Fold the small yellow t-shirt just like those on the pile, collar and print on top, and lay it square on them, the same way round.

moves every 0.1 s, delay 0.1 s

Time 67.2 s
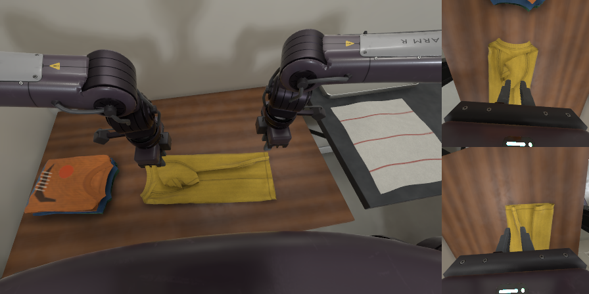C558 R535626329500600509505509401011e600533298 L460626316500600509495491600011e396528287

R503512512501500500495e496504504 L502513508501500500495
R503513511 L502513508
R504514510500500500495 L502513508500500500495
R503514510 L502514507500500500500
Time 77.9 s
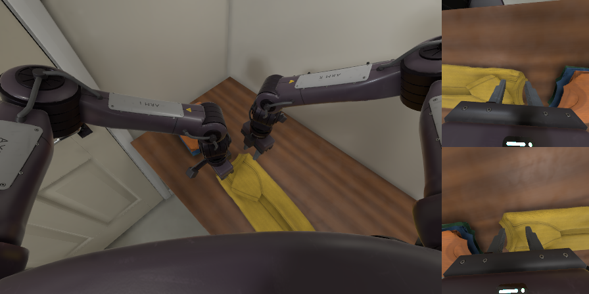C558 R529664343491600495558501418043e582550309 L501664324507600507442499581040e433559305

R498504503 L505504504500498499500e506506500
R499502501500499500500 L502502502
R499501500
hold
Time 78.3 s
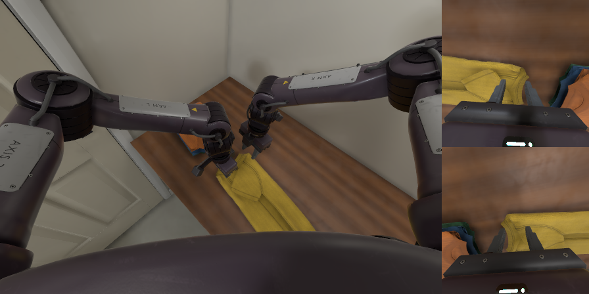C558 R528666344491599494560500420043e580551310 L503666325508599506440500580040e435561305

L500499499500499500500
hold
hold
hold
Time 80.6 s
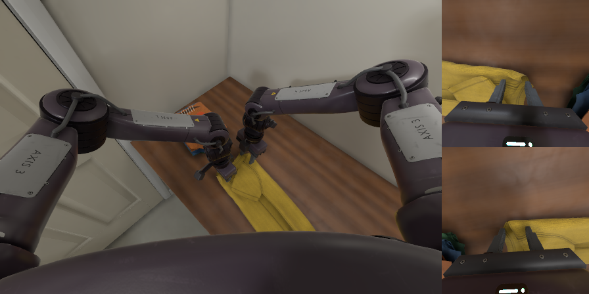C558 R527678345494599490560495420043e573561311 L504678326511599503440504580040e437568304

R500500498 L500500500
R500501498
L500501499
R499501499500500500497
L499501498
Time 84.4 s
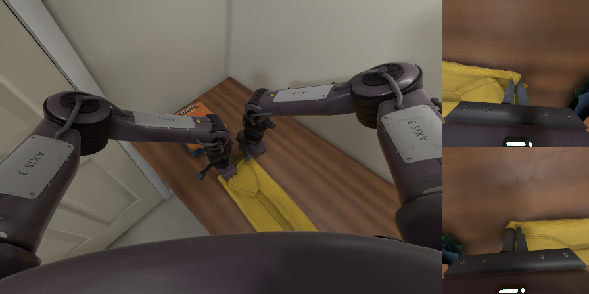C558 R527679345495599490561495421004e572562311 L505679327511599503440504580005e438570304

R499502499 L498502499500500500490
hold
hold
hold
hold
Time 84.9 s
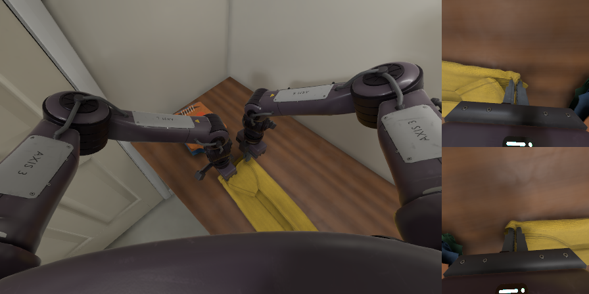C558 R527679345495599490561495421004e572562311 L504679327512599503440505580004e438570304

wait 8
L499503499
hold
L498502499
R500503499
hold
R499502499
L499503499
hold
R500502499
hold
L498502499
hold
L499503499
hold
hold
hold
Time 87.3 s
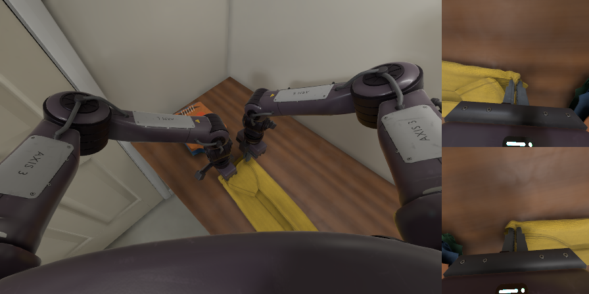C558 R527679345494599490561495421004e573563311 L505679327511599503440505580004e438570304

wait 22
R500500499 L498500498
R501498499 L498498498500499501500
R501494499501501500500 L498494498
R500489498 L499488497
R500483498 L499483497
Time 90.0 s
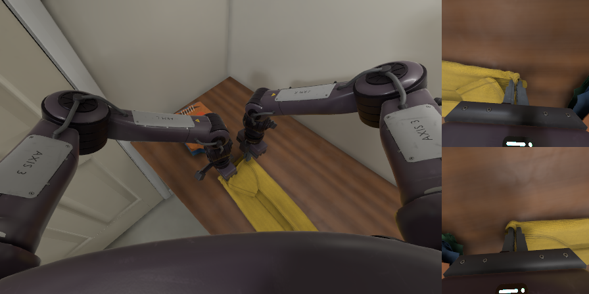C558 R527678344494599490560496420004e575561310 L504678326511599503439504579004e437568304

R500479498501500501500 L499480497501500501500
R499477498 L499478498
R499476498502500501500 L499476498502500501500
R499475499502500501500 L499475498502500501500e499484503
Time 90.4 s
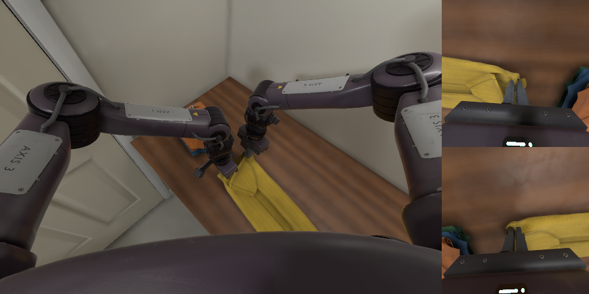C558 R527669344493599492560497420004e580555310 L504669326510599504439502579004e434563305

R499475498502500502500 L498475498502500502500
R499475498502500502500 L498475499502500502500
R499475499502500502500e508485497 L498475499502500502500
R498475500503500502500 L497475499503500503500
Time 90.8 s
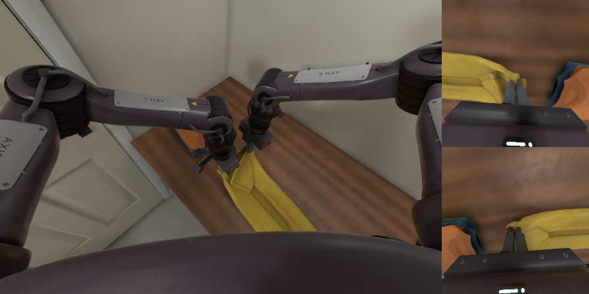C558 R527658344490599495560502420004e585549308 L504658325507599508439498580004e433556306

R497475500504500502500 L497475500504500503500
R497475500504500503500 L498475500504500503500
R497475501504500504500 L497475501504499504500
R497475501505500504500 L497475501505500504500
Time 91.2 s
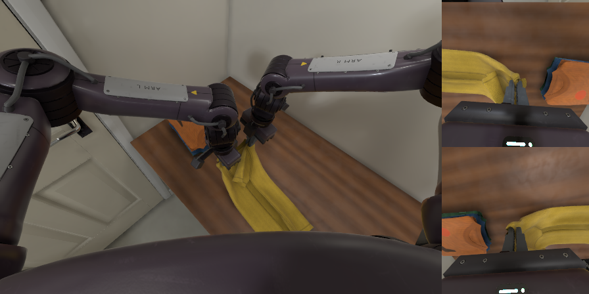C558 R526647344486599501560509420004e591544304 L503647326503599513440491579004e434550306

R497475501505500504500 L496475501505500504500e508475500
R496476501505500503500 L496477501505500504500e510470499
R496478501505500503500 L496479501505500504500e511472498
R496483501504500503500 L496483501504500503500e509477497
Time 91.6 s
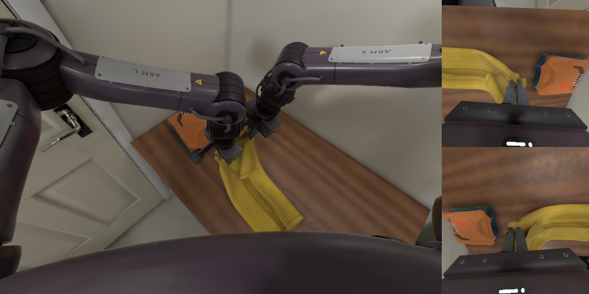C558 R525636345481598508559519422004e596540301 L502637327497598521440481578004e437538305

R497487501503500503500 L497486501503500503500e508484498
R498491501502500502500 L498491500502500502500e505492499
R498493501502500501500 L498494500502500501500e503495499
hold
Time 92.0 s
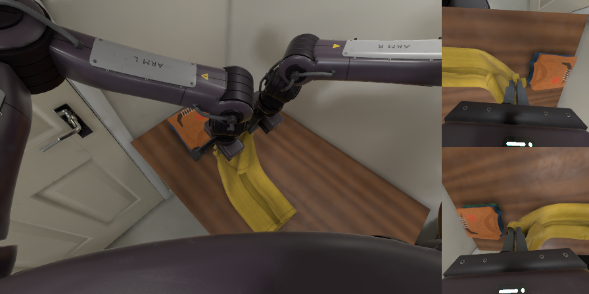C558 R524632346477596513558524422004e599539299 L501632328494597525441476577004e439533305

hold
hold
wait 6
L499498499
R499498499
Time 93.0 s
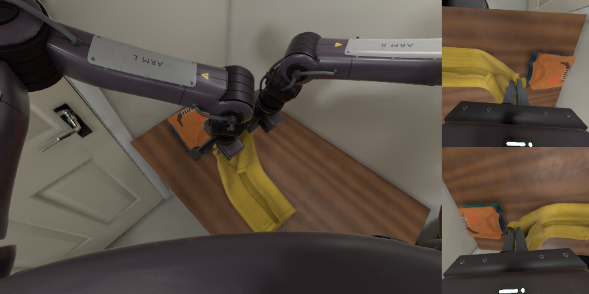C558 R524631346477596513558525423004e599539299 L501631328494596526441476577004e439533305

R499496499501499500500 L498496499
R499494499 L498495499501500501500
R498493499501500501500 L498493499e503494499
R498491500 L498491500501500501500e504488497
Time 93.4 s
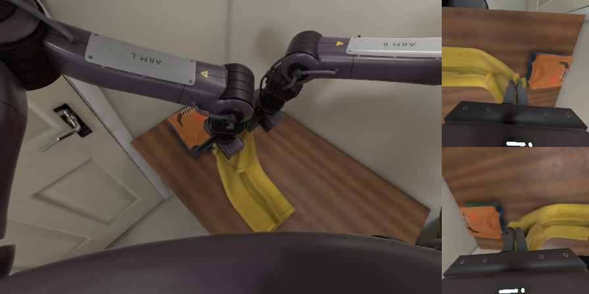C558 R524630346476596514559525423004e600538298 L501630328493596526441475577004e439531304

R498490500502500501500 L498490500502500501500e505486496
R498489500502500501500 L498489500502500502500e505489497
R498486500502500501500 L497487500502500502500e504487496
R497485501502500502500 L497485500502500502500e504485495
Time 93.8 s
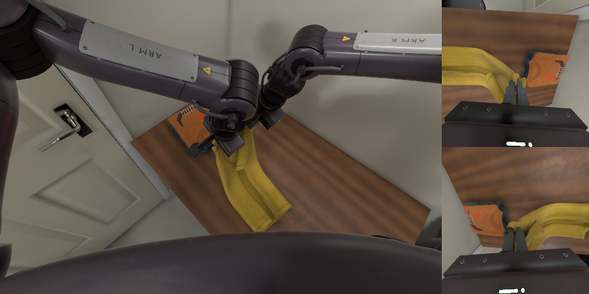C558 R523625347475595516558528424004e601537297 L500625329491595528442472576004e441525302

R496484501503500502500 L496484501503500502500e505481493
R497482501503500502500 L496482501503500502500e505482493
R497481501503500502500 L496481501503500502500e506481491
R496480502503500502500 L496480501503500503500e507479489
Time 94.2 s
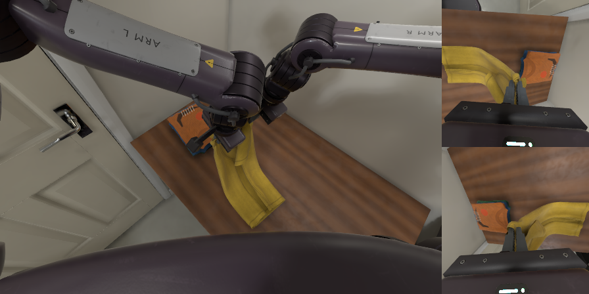C558 R522618348472594520557533425004e603535295 L499618330489594532443467575004e443516299

R496479502504500502500 L496479502504500503500e506482490
R496479502504500503500 L496479502504499503500e504486492
R496479503503500503500 L495480502503499503500e505484490
R495479502503500502500 L495480502503500503500e507480487
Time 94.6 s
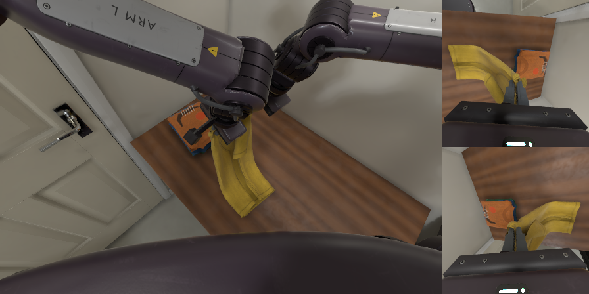C558 R521609349468591525556539427004e605532292 L498609331485592537444461573004e445508294

R495479502504500502500 L495479502504500503500e505483488
R496479502504500503500 L495479502504500503500e503487490
R496479503504500503500 L496479502504500503500e505485488
R495479503504500503500 L496479503504500503500e508482484
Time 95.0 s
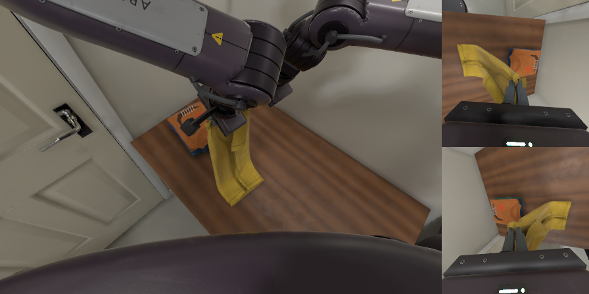C558 R519600351465589529554545429004e606530290 L496600333481589542446455571004e447501288

R495480502504500503500 L495479503504500503500e506485486
R496479502504500503500 L495479502504500503500e503490490
R496478503504500503500 L495479502504500503500e503491490
R496479502503500503500 L496479502504500503500e506488486
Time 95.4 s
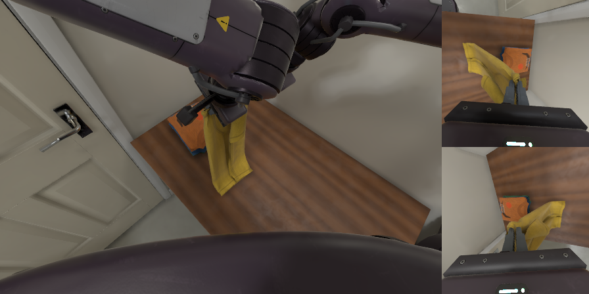C558 R518591353461585535552552432004e608529288 L494592334477585547448449568004e448495283

R495479502504500503500 L496479502504500503500e509486483
R495479502504500503500 L495479502504499503500e507488485
R496479503504500503500 L495479503504500503500e505492489
R495479504504501503500 L494479504505500504500
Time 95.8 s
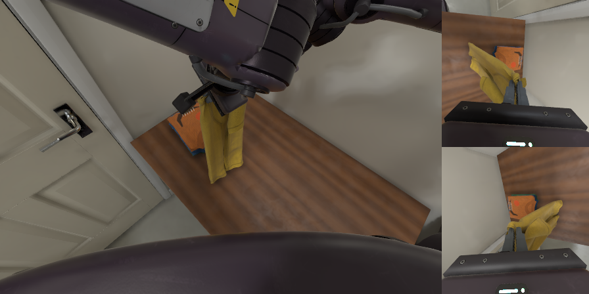C558 R516583354457581539550558435004e609528287 L493583336474581552450443565004e451489276

R493479506505501503500 L493480505505500504500
R492481507505500503500 L492481506505500503500
R491483509504500504500 L490483509505500503500
R489485511504500504500 L489486511504500504500
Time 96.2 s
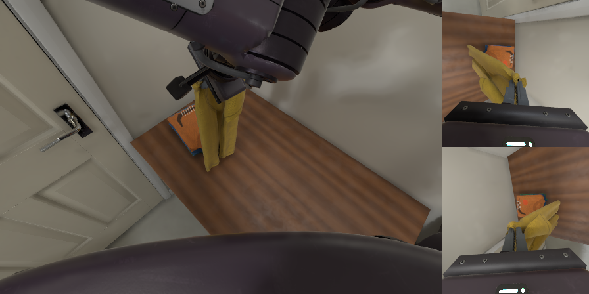C558 R514574358453576545546564439004e608527287 L490574339470576558454436561004e451487272

R489489512504500502500 L489488512504499503500
R489491512503500502500 L489491511503500502500
R489493510503500502500 L489493510502500502500
R490494509e493496505 L490494509502500502500e501500499
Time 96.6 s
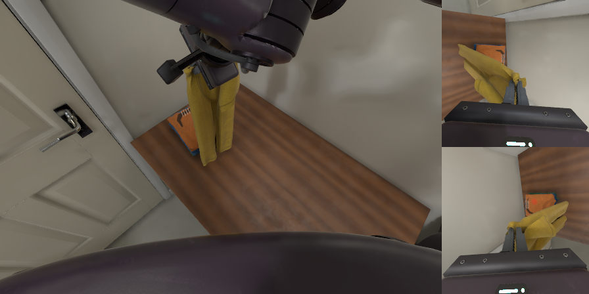C558 R509570363450572548544569442004e606526289 L486570345467572561456431558004e450486272

R492495508502500501500 L491495508502500501500e501500500
R493496507502500501500 L492496507502500501500
R493498506 L493498506
R494498505501500501500 L494499505501500501500
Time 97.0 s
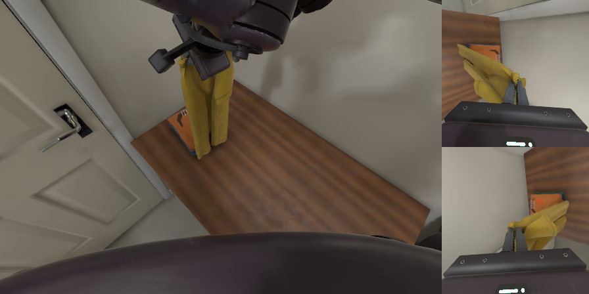C558 R506568367449570550543571444004e603525291 L483568349465570563457429556004e450486271

R495498504 L495499504
R496499502 L496499502501500500500
R497499501 L496499501
hold
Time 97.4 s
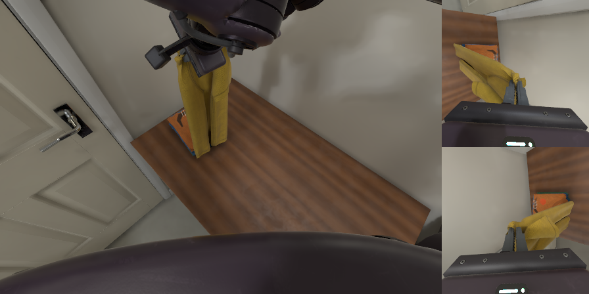C558 R505568369448569550542572445004e602525292 L481568351465569563458428555004e449486272

R498499499
hold
hold
hold
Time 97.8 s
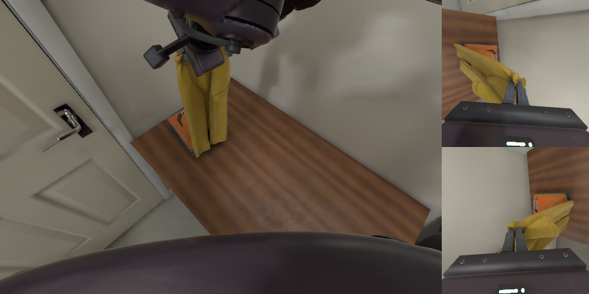C558 R504568370448569550542572445004e602525292 L481568351465569563458428555004e449486272

hold
hold
hold
hold
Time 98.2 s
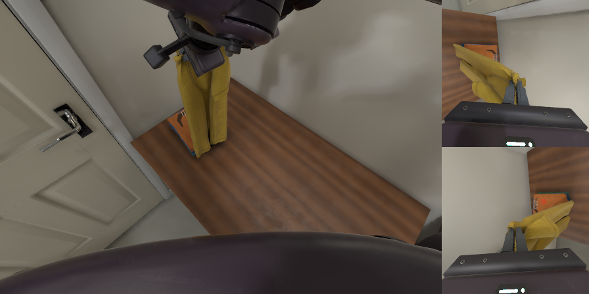C558 R504568370448569550542572445004e602525292 L481568351465569563458428555004e449487272

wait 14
R500499499 L499499499
R500499500 L499499500
R500500501501501500500 L499500501
R500500502 L500500502
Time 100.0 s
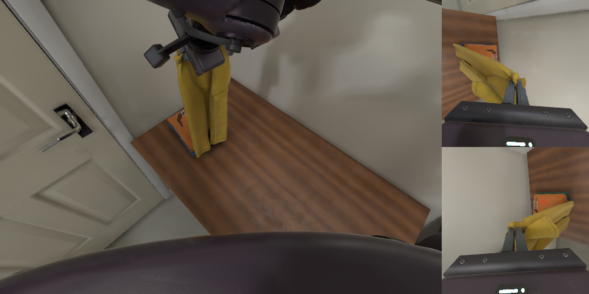C558 R505568370449569551542572445004e602525292 L481568352465569563458428555004e449487272

R501501503 L500501503
R501501504 L500501504
R500502506 L500502505
R498502507 L498503506501500501500
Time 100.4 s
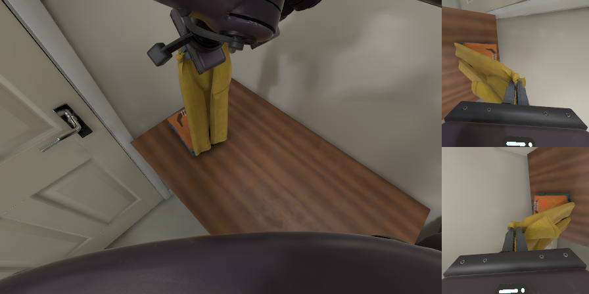C558 R505569373449569551542572445004e601526293 L482569355465569563458428555004e450488274

R496504507 L496504507
R494505508 L494505508
R492506508501500501500 L492505508
R491506509 L490506508501500500500
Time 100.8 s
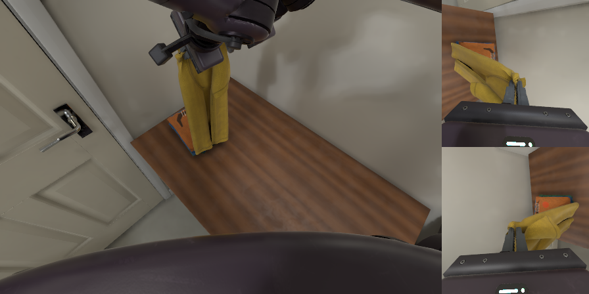C558 R503572377448568551541573445004e599527295 L480572359465569564458428555004e451490276

R490507509 L490507509501500501500
R490507509501500500500 L490507509501500501500e503506506
R491507509502500501500 L490507509
R491507509 L490507509502500501500
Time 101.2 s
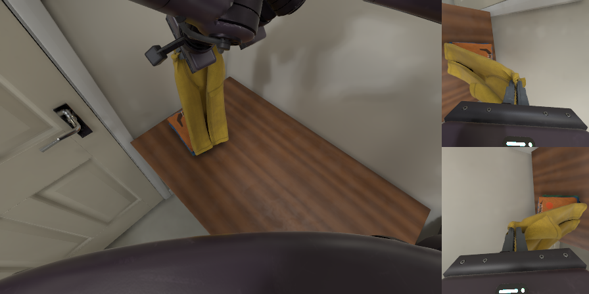C558 R500575382448567552541574446004e595528299 L476575363464568564459427554004e450491278

R491507509 L490508509
R490507509501500501500e488501508 L490508509
R490508509 L489507509e495509512
R490508508 L490508508501500501500e491513514
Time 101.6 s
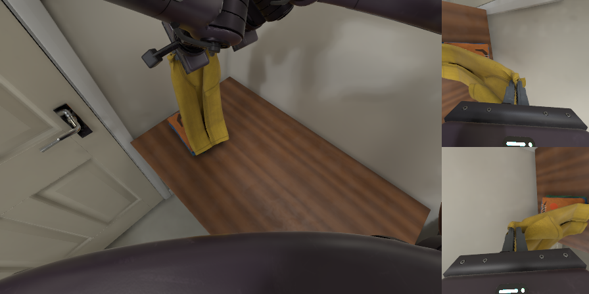C558 R496579386447566553540575447004e591529302 L472579368463567565460426553004e449494282

R490508509501500500500 L490508508e492513514
R490507509 L490508509e492513513
R490507508501500501500 L490507508502500500500e490514513
R490508508 L489508507e491513512
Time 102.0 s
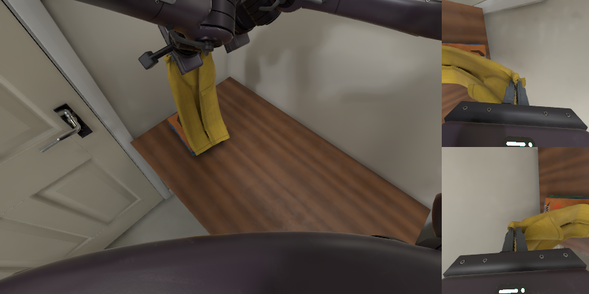C558 R492583391446566553540575447004e586531304 L469583372463565566460425552004e445499286

R490508508 L489508508501500501500e492513512
R490508508502500500500 L489508508e491516513
R491509508 L490509508e492515511
R491508508501501501500 L490509508501500501500e492515511
